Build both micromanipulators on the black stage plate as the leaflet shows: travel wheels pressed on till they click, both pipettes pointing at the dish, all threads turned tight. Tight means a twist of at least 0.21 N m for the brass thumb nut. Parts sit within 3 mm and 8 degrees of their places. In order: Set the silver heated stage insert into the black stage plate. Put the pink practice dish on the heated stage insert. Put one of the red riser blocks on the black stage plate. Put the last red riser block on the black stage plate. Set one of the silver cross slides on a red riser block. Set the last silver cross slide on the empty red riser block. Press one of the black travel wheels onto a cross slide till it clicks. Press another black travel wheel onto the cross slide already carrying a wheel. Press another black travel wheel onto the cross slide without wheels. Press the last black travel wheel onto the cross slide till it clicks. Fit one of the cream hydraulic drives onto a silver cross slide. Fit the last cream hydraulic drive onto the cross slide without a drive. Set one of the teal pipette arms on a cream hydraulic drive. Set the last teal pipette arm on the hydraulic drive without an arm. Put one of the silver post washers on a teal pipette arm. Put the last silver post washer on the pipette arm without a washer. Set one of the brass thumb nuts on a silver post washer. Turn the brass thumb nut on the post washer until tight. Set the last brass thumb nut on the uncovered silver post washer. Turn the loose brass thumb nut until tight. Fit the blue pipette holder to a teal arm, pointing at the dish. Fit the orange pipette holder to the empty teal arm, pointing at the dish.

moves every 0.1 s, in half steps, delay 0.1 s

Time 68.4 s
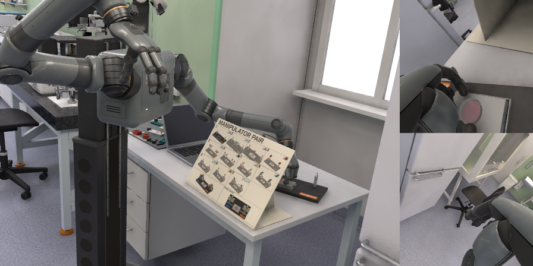C518 R470544476500600500582500442096t517487622i529606623m506607625r482607621e380545510 L601669634501600501476499597028t517484608i527423609m506456574r487460566e516614691

L500468500
L500470502
L500482500
hold
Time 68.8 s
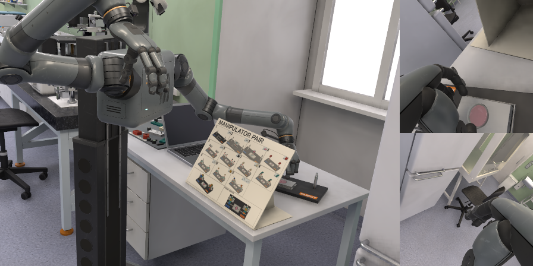C518 R470544476500600500582500442096t517487622i529606623m506607625r482607621e380545510 L601663634501600501476499597028t517484608i527423609m506457575r487460566e516613692

hold
hold
hold
Lt500502504i500496506m500500506
Lt499509511i501487513m500497523
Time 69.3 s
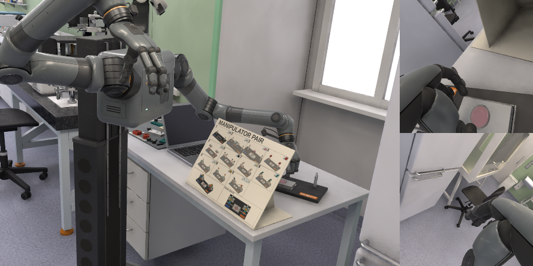C518 R470544476500600500582500442096t517487622i529606623m506607625r482607621e380545510 L601663634501600501476499597029t517485609i527422611m506457576r487460566e516613692

Lt499520514i502477513m500474542
Lt500524509i502480507m500442541
Lt501519502m500442523
Li500496500m500466505
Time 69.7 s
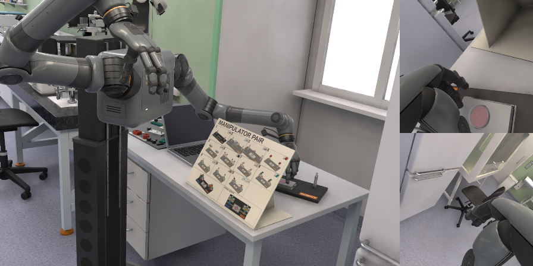C518 R470544476500600500582500442096t517487622i529606623m506607625r482607621e380545510 L601663634501600501476499597092t517510623i529397624m506406625r487460566e516613692

Li500497499m500486499
hold
L500496502t500497501i499506501m500504500
L497478506t500492502i499510500m500512500
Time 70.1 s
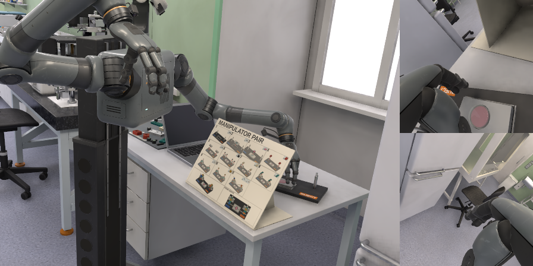C518 R470544476500600500582500442096t517487622i529606623m506607625r482607621e380545510 L601662634500600501476499597096t517511622i528401626m506397624r487460566e516613692

L491456513500498500500t500489501i499509499m500512500
L481432527500492500500t500490501i499506499m500512500
L469416545500488502500t499489500i499507499m500512500
L460410561500486502500t499488500i499511500m500512500
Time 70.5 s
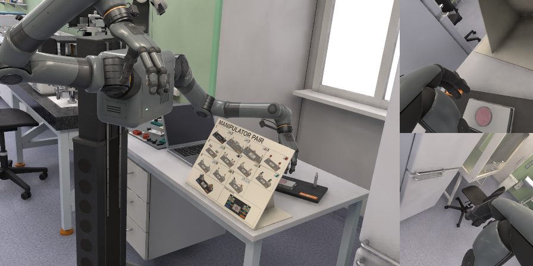C518 R470544475500600500582500442096t517487622i529606623m506607625r482607621e380545510 L596646641501600501469499595068t517497624i527412625m506413625r487460566e512610700

L454410571500484502500t500489500i499511500m500511500
L449414576500482502500t500490500i500505500m500505500
L448420578500484502500t500501500i500501500m500501500
L449430576500486502500t500490499i500506499m500506499r500500499e441488533
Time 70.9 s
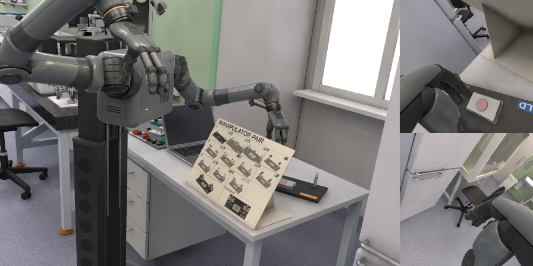C518 R470544476500600500582500442096t517487622i529606623m506607625r482607621e381545510 L586630655501600500459500591051t517488624i527420625m506420625r487460566e499605711

L452440570500488502500t500499500i500503500m500502500r500500501
L463458556500492502500i500501500
L476476538500496502500t500501500r500500501
L490490518t500499500
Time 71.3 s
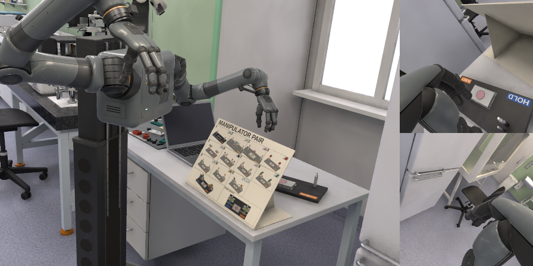C518 R470544476500600500582500442096t517487622i529606623m506607625r482607621e381545510 L578621667501600500453501588047t517486624i526423625m506423624r487460567e490604715

hold
Lt500499500
L500500500
B500500501
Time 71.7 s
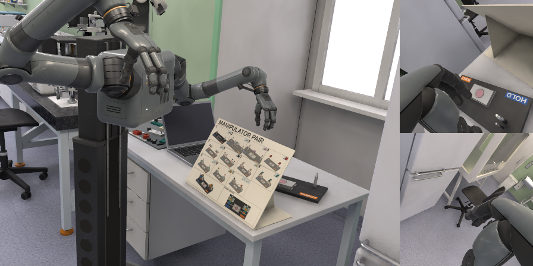C518 R471544476500600500582500442096t517487622i529606623m506607625r482607621e380545510 L577620668500600500453500588046t517485624i526422625m506423625r487460567e489604715

B500500508
B500500522
R502500500 L500500502 B500500538
B500500551
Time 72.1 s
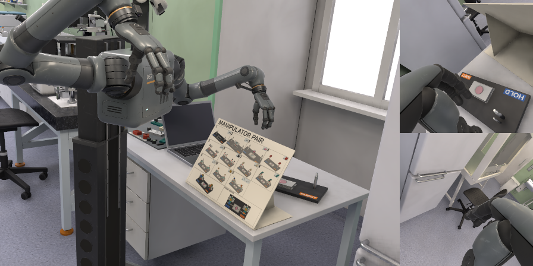C518 R478544477501600500585500447096t517487622i529606623m506607625r482607621e386545507 L574620676500600500448500586046t517484624i526422625m506423625r487460567e484603718

R503498503 L501502504 B500500560
L499500504500498500500 B500500567
R502500501 B500500572
B500500575
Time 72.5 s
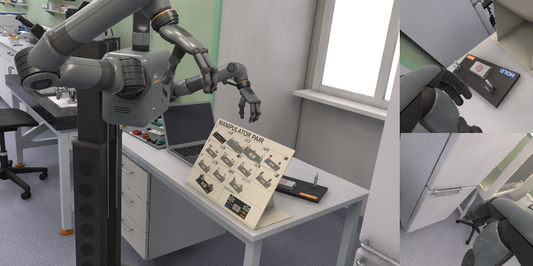C518 R504544488500600500594500465096t517487622i529606623m506607625r482607621e408545499 L559620701500600500432500573046t517484624i526422625m506423625r487460567e462604724

L500500500 B500500573
B500500569
B500500562
B500500553
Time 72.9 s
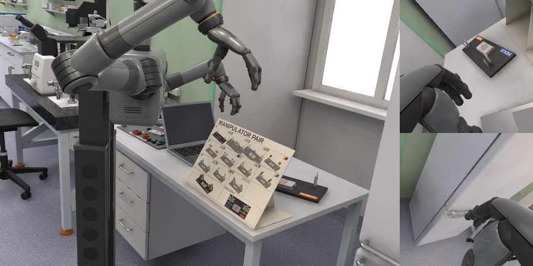C518 R529544504500600500599500485096t517487622i529606623m506607625r482607621e432545495 L538620724500600500418500558046t517484624i526422625m506423625r487460567e438604727

R498500499 L501500498 B500500541
R497500497 B500500528
B500500513
R497500497 L503498497500502500500 B500500503
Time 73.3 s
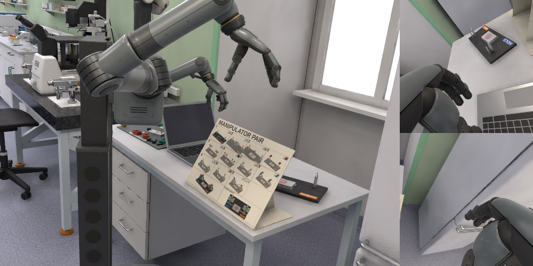C518 R538544513500600500600500494096t517487622i529606623m506607625r482607621e443545495 L527620733500600500413500550046t517484624i526422625m506423625r487460567e428604726

B500500500
B500500502
B500500505
B500500508
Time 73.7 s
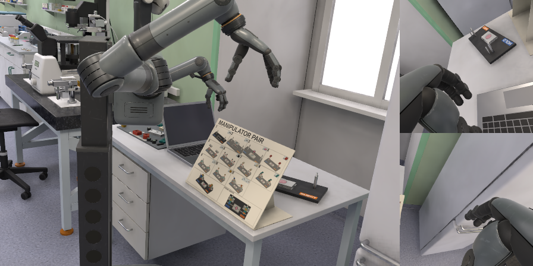C518 R538544513500600500600500495096t517487622i529606623m506607625r482607621e443545495 L527620733500600500413500550046t517484624i526422625m506423625r487460567e428603726

B500500510
B500500511
B500500512
B500500513
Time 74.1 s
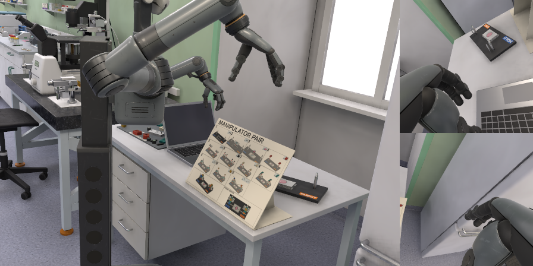C518 R542544517500600500600500498096t517487622i529606623m506607625r482607621e447545495 L523620736500600500412500547046t517484624i526422625m506423625r487460567e424603726

B500500514
B500500515
B500500516
B500500517
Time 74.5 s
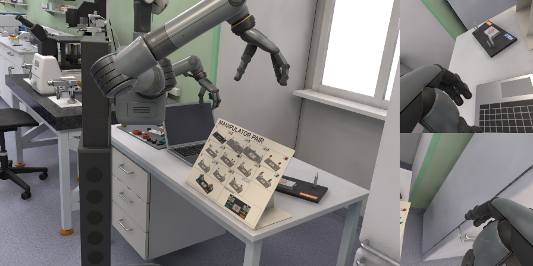C518 R545544521500600500600500502096t517487622i529606623m506607625r482607621e452545496 L518620739500600500410500543046t517484624i526422625m506423625r487460567e419603725

B500500517
B500500517
B500500517
B500500518
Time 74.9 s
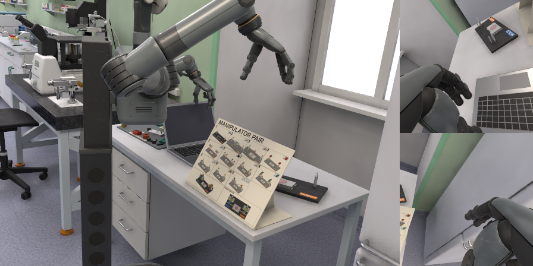C518 R551544527500600500600500508096t517487622i529606623m506607625r482607621e458545496 L510620744500600500408500538046t517484624i526422625m506423625r487460567e413603724

B500500518
B500500517
B500500517
B500500516
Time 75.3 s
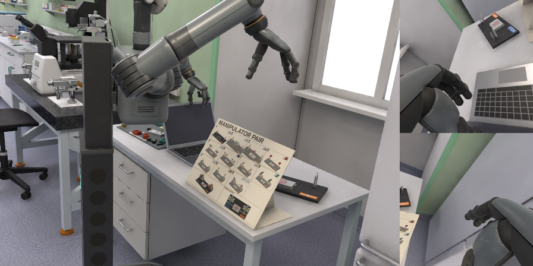C518 R554544533500600500599500513096t517487622i529606623m506607625r482607621e464545498 L504620747500600500406500534046t517484624i526422625m506423625r487460567e407603722

B500500515
B500500514
B500500514
B500500513
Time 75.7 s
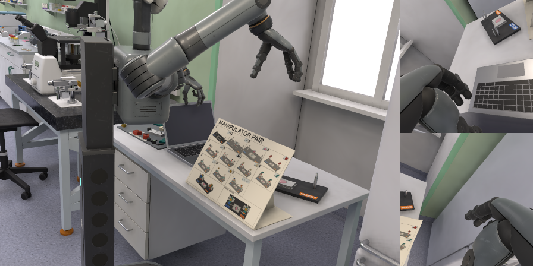C518 R558544538500600500599500517096t517487622i529606623m506607625r482607621e469545499 L498620750500600500404500530046t517484624i526422625m506423625r487460567e402603721

B500500511
B500500509
B500500508
B500500506
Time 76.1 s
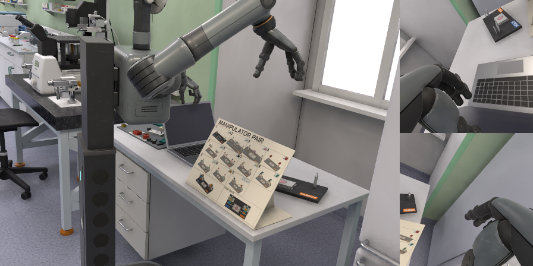C518 R560544541500600500598500520096t517487622i529606623m506607625r482607621e473545500 L494620751500600500404500527044t517482624i526422625m506423625r487460567e399603720

B500500505
Lt499503500
hold
B500500501
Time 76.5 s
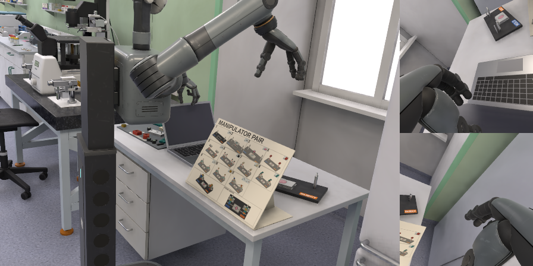C518 R561544542500600500598500521096t517487622i529606623m506607625r482607621e474545500 L493620752500600500403500526044t517483624i526422625m506423625r487460567e398603719

Lt499503500
B500500503
Lt500501500 B500500504
B500500505
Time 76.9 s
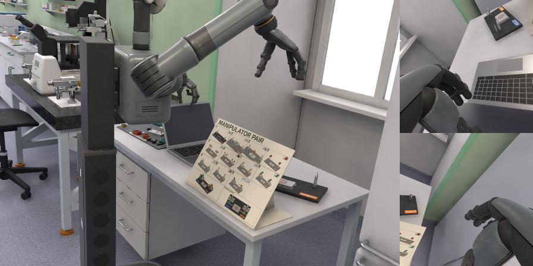C518 R561544543500600501598500521096t517487622i529606623m506607625r482607621e475545500 L491620752500600500403500525046t516485623i526422625m506423625r487460567e397603719

B500500506
Lt501500500 B500500507
Lt500499500 B500500508
B500500508
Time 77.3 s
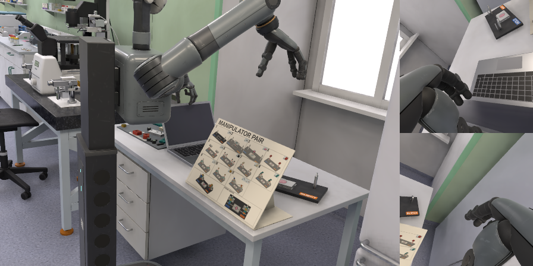C518 R562544546500600500597500523096t517487622i529606623m506607625r482607621e477545501 L489620753500600500403500523046t517485624i526422625m506423625r487460567e395603718

B500500508
B500500509
B500500509
B500500509
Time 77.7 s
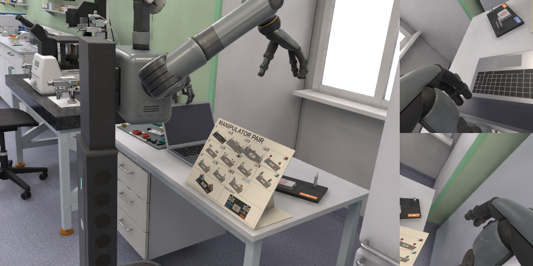C518 R564544549500600500596500526096t517487622i529606623m506607625r482607621e480545502 L484620755500600500402500520045t517484624i526422625m506423625r487460567e392603717

B500500508
B500500507
B500500506
B500500506
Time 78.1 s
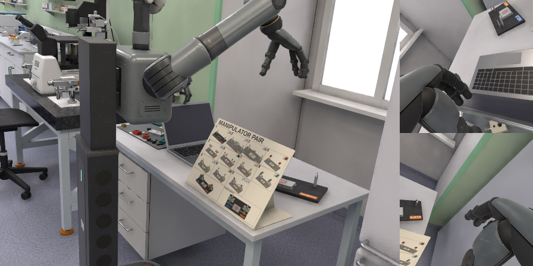C518 R565544552500600500596500528096t517487622i529606623m506607625r482607621e482545503 L482620755500600500402500518045t517484624i526422625m506423625r487460567e390603716

B500500506
B500500504
B500500503
hold
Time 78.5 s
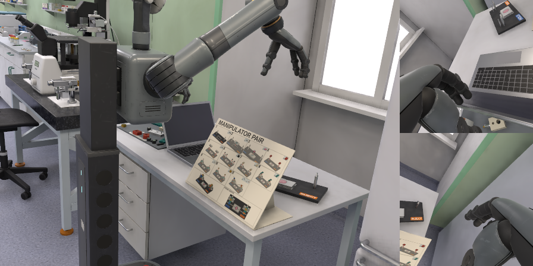C518 R566544553500600500596500529096t517487622i529606623m506607625r482607621e484545504 L480620756500600500402500517046t517484624i526422625m506421625r487460567e389604715

Lm500502500
hold
hold
L500498500
L497486508
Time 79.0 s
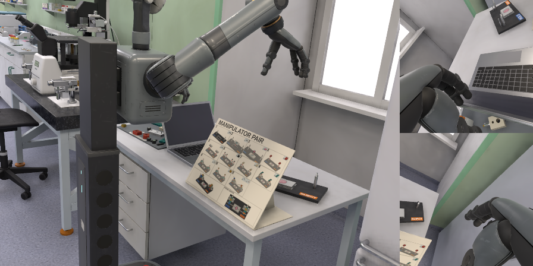C518 R566544554500600500596500530096t517487622i529606623m506607625r482607621e484545504 L480620756500600500401500517045t517484624i526422625m506423625r487460567e389603715

L488478517
L459504534
L426542549500496500500
L408574540500490500500
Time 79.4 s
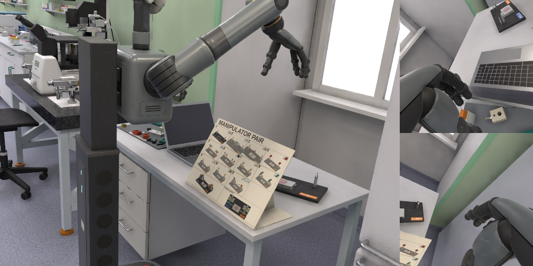C518 R567544554500600501596500529096t517487622i529606623m506607625r482607621e484545504 L469624764500600500401500515045t517484624i526422625m506423625r487460567e386603713

L405590521500484500500
L408598500500480500500
R502500499 L413600483500478500500
L421600473501480502500
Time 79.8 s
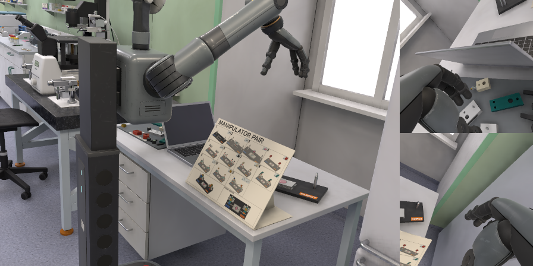C518 R566544554500600500596500529096t517487622i529606623m506607625r482607621e484545504 L451643764501600499400501502045t517484624i526422625m506423625r487460567e378609696

L433598469501484502500
L454582476501490502500
L478560487500494500500
L493532495
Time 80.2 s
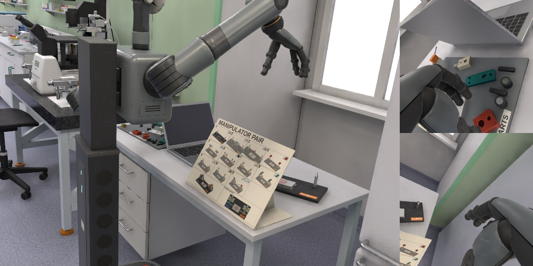C518 R566544554500600501596500529096t517487622i529606623m506607625r482607621e484545504 L441660759500600500400500493045t517484624i526422625m506423625r487460567e375611683

hold
L500500500
hold
L500502500
L500514500503500501500
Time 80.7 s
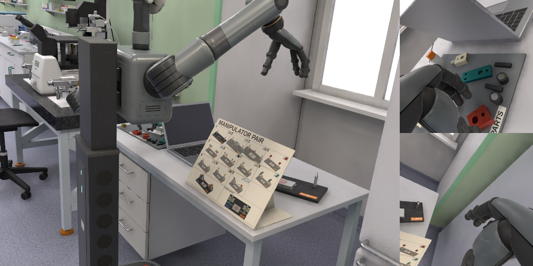C518 R566544554500600500596500529096t517487622i529606623m506607625r482607621e484545504 L440662759500600500400500493045t517484624i526422625m506423625r487460567e375612682

L498526501504500503500
L498534501
L499534498t500497500i500503500m500503500
L500528500t500492500i499508500m500509500
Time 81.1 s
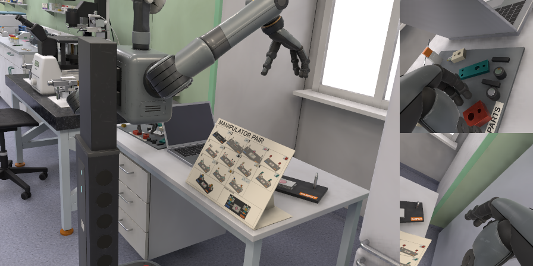C518 R566544554500600500596500529096t517487622i529606623m506607625r482607621e484545504 L440668759499600501400499493044t517483624i526423625m506424625r487460567e376613682

L500520500t500488500i499512500m500511500
L500510500t501495499i500502499m500502499r500500499
Lt502486496i500505498m500505497r500500497
Lt503471490i499512496m500512494
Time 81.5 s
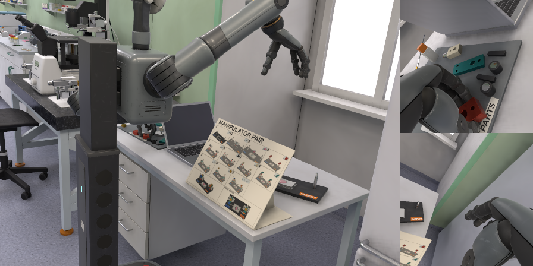C518 R566544554500600500596500529096t517487622i529606623m506607625r482607621e484545504 L440671759499600501400499493029t517475623i526430624m506430624r487460566e376614682

Lt504464485i499518495m500517493r500500497
Lt504466486r500500497
Lt504464485i498521494m500520492r500500497
L500496500r500500497
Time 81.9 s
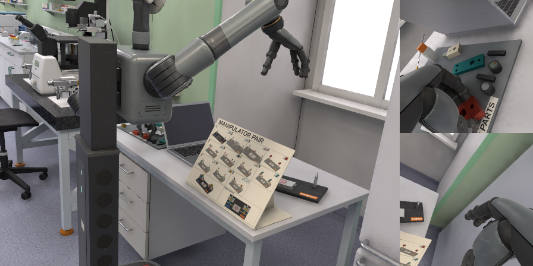C518 R566544554500600500596500529096t517487622i529606623m506607625r482607621e484545504 L440671759499600501400499493026t517472622i526430624m506431624r487460562e376614682

L500478500t505465485r500500497
L500454500t505466486i499519494m500518493
L500422500t505468488i499517495m500517494r500499497
L500394500t505470488i499516495m500516494
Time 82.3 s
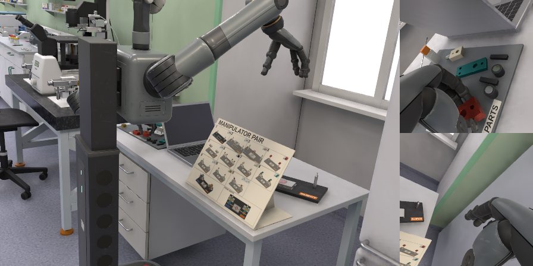C518 R566544554500600500596500529096t517487622i529606623m506607625r482607621e484545504 L440664759499600501400499493026t516473623i526431624m506431624r487460559e374611682

L499374498499500498500t505471490i499515496
L499368498t504473490m500515495r500499499
L500374500497500499500t504473491i499514496m500514495
L501384502t503474491r500499499
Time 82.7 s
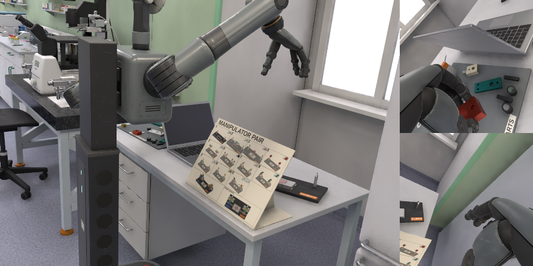C518 R566544554500600500596500529096t517487622i529606623m506607625r482607621e484545504 L440634759500600501400500493026t517473623i526431624m506431624r487458557e370605686

L501410502t503475491
L500438500m500513495
L500468500
hold
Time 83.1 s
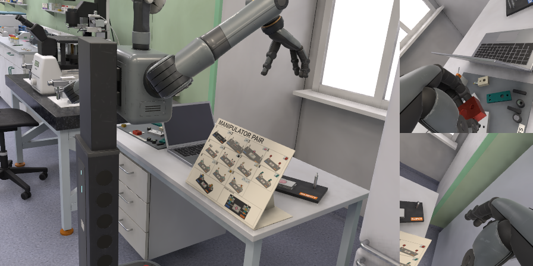C518 R566544554500600500596500529096t517487622i529606623m506607625r482607621e484545504 L440619759500600501400500493026t517474623i526431624m506431624r486457556e370602691

hold
hold
B500500499
L502500499 B500500493
R499500498 B500500484
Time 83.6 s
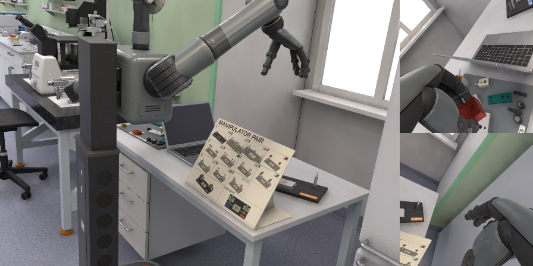C518 R566544553500600500596500529096t517487622i529606623m506607625r482607621e483545504 L441620759500600500400500493026t517474623i526431624m506431624r486457556e370602691

B500500473
B500500465
R499500498 L502498499 B500500458
R499500498 L503500501500502500500 B500500451
